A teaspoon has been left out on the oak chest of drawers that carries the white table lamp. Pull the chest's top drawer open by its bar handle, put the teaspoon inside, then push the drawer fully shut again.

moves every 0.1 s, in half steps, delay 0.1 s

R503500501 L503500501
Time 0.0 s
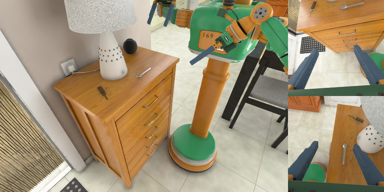C541 R510560446463573443418502557080e525557508 L545579392435573522555524580080e611566348

L497508502497504502500
L484518505493510504500
L472532509490516507500
R502500499 L463546513485520510500
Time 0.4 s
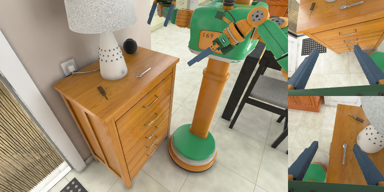C541 R511560446463574443418502557080e525557508 L542582393435572523559529575080e609569349

L459554518482524512500
L458558520479528512500
L461560521479528512500
L461564521480528513492
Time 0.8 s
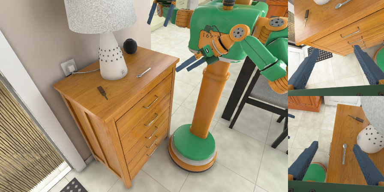C541 R510560446463574443418502557080e525557508 L533594397434571526569544558080e606578352

L464564521480528513500
L468564524480528513492
L469566525480528513500
L472566526480528513493
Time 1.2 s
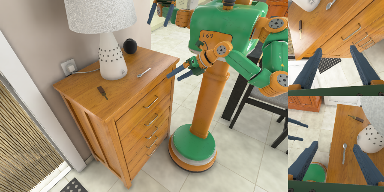C541 R510560446463574443418502557080e525557508 L525608402433569529574557536064e604585357

L474568529478528514500
L477568530478526514491
L479570530480526513500
L481572529480528513491
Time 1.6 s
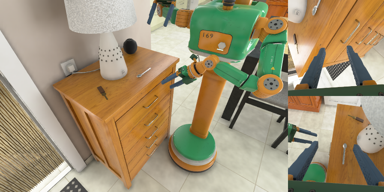C541 R510560446463574443418502557080e525557508 L519623409433567532573567511048e601591361

L484570530479528516500
L485570532479528516490
L489570531478526514500
L490572533478526514500
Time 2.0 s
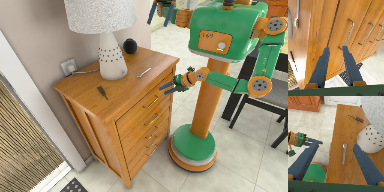C541 R510560446463574443418502557080e525557508 L515638415433565536565575486029e599595367

L492568532481524515500
L494564530481524515500
L497552524483520511500
L498536516487516509500
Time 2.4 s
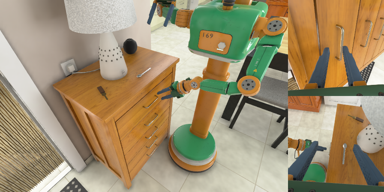C541 R510560446463574443418502557080e525557508 L513651422433563538553578466029e595598373

L500520507
L502508503497504502500
hold
L502500499
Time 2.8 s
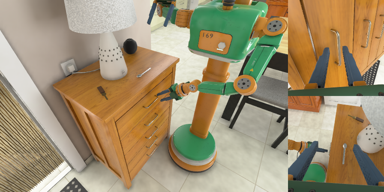C541 R510560446463574443418502557080e525557508 L513653423433563539550578461029e594598374

hold
L499508503
L496520508
L489526512
L483526514
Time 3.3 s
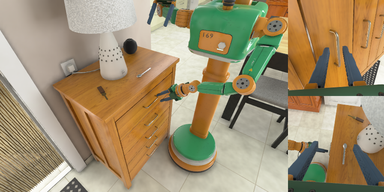C541 R510560446463574443418502557080e525557508 L512656424433563539550578461029e592599377

L481524515
L481524515
L480522513
L482518512500498500471
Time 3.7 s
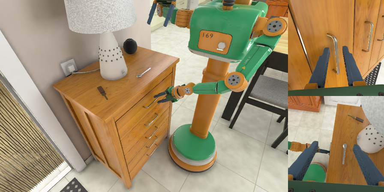C541 R510560446463574443418502557080e525557508 L507662427433563539550578461029e586598384

L487512506
hold
hold
hold
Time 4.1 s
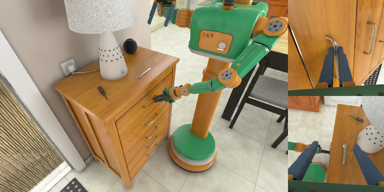C541 R511560446463573443418502557080e525557508 L505663428432562539550578461008e584598386

L506502494
L517502486
L533502474
L545502463
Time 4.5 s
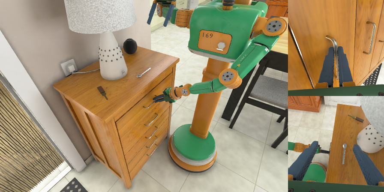C541 R510561447463573443418502557080e525557509 L507663427432562539549578461008e588599383

L553502458
L557502453
L559502451
L559502451
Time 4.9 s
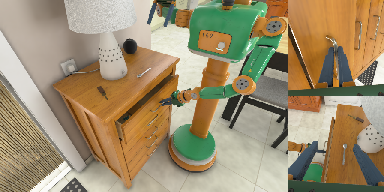C541 R510560446463574443417502556080e525557508 L519663418432562539549578461008e600600373

L557502453
L559502451
L559502451
L558502450
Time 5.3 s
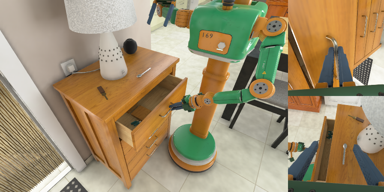C541 R510560446463573443417502556080e525557508 L531664408433562540550578462008e611597365

L556502451
L558500450
L551500454
L544500461
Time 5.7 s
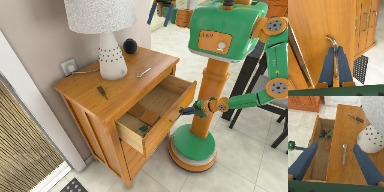C541 R510560446463573443418502556080e525557508 L544664398433562540550578462008e619591359

L536500467
L526500474
L515500483
hold
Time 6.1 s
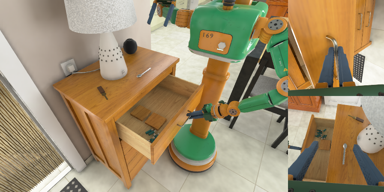C541 R511560446463573443418502557080e525557508 L551664393433563540550578462008e622587357

hold
R501498497
R494488494499494496500e502490499
R487478492498488489500e503484501
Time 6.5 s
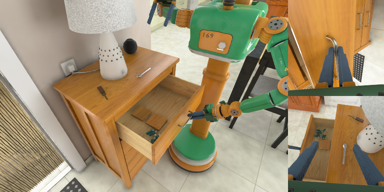C541 R510559446465574442417503555080e525556508 L551664393433563540550578462008e622587357

R488488486496480486500e497494499
R494506480496472486493e494508499
R502526477496466486500e496524498 Le503502501
R509544477495464489485
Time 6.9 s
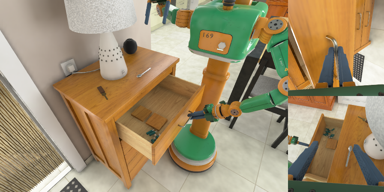C541 R509560443485575436409515538073e524557508 L551664393433563540550578462008e622588357

R515562478496464493500
R517576479497464495491
R518592481498464497500
R516604485499466498490 L499500496
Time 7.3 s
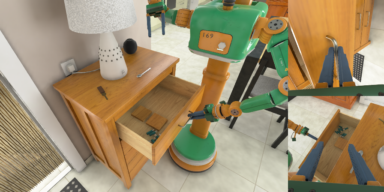C541 R512575439507573432403521511056e528568508 L552664393433563539550577462008e622587357

R512612490500472500500
R508610494502480503490
R502592499502490506500e536534493
R495568503503498508500e534520497
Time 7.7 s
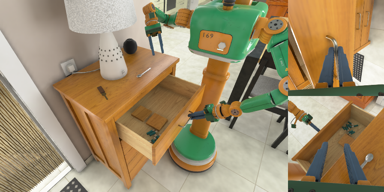C541 R513597437518571432402520495036e536577508 L552664393433563539550577461008e623587357

R489556505503504508500e535460517
R487554506504506509496e529418526
R477556513505514511500e520388523
R464558521504524514500e512388511
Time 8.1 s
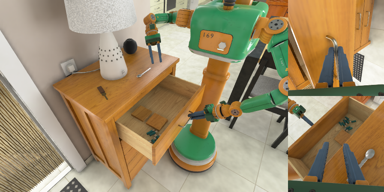C541 R510608438511572432401515500032e542564512 L552664393433563539550578462008e622587357

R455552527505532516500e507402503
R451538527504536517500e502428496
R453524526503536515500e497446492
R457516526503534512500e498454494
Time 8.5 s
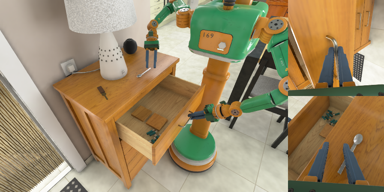C541 R501617443488573433403506524032e542548511 L552664393433563539550578462008e622587357

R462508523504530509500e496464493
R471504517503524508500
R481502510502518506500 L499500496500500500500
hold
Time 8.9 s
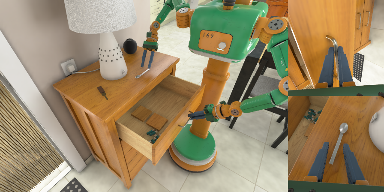C541 R494618447472573437409500541032e542543510 L552664393433563539550578462008e623587357

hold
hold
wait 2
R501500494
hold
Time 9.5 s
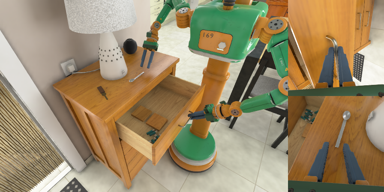C541 R494618447471573438409500542032e541542510 L552664393433563539550578462008e622587357

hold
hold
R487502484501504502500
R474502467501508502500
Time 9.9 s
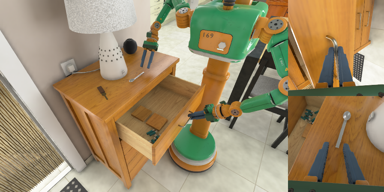C541 R494618447471573438409500542032e538541509 L552664393433563539550578462008e622587357

R465504451501510502500e377440440
R464504445498512501500e379454426
R466506453498512501500e412482439
R475504462498510501500e444498458
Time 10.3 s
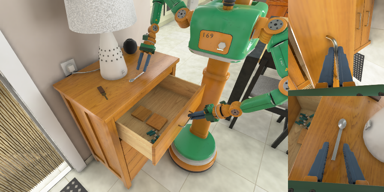C541 R487619438467574441413500549032e515532497 L552664393433563539550578461008e623587357

R485502477499508503500
hold
hold
hold
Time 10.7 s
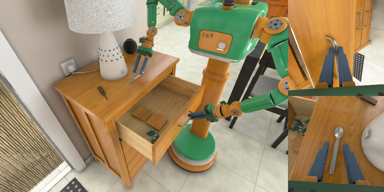C541 R484620434464573442415500553032e512532494 L552664393433563539550578462008e623587357

R501502497
R502504496500502500500
R503506498500504500500
R503506498500504500500
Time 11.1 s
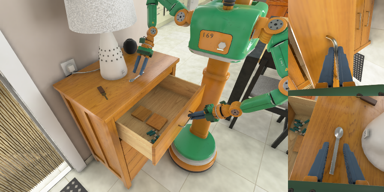C541 R484620434463573443416500554032e511532493 L552664393433563539550578462008e623587357

R502506499500504500500
R503506501500504500500
R503508501
R502508499500502500500
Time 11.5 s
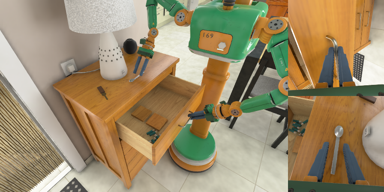C541 R485621434461573444417500556032e510534493 L552664393433563539550578462008e622587357

R500508500
R502510499500502500500
R502510499
R502510499
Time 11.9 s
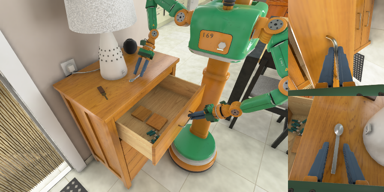C541 R485623435461573444418500557032e508536493 L552664393433563539550578462008e622587357

R502510499
R501510497
R501500497 L502500499
hold
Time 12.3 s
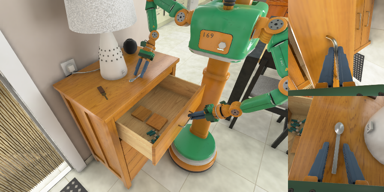C541 R485624435460572444418500557031e508536493 L552664393433563540550578462008e622587357

hold
R503500501
hold
hold
R503500501500500500468
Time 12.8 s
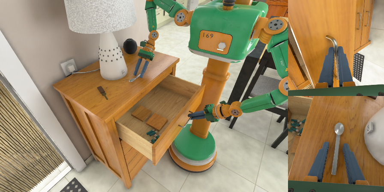C541 R484624434461573444418500557032e508536493 L552664393433563539550578462008e623587357

hold
hold
hold
R502498499
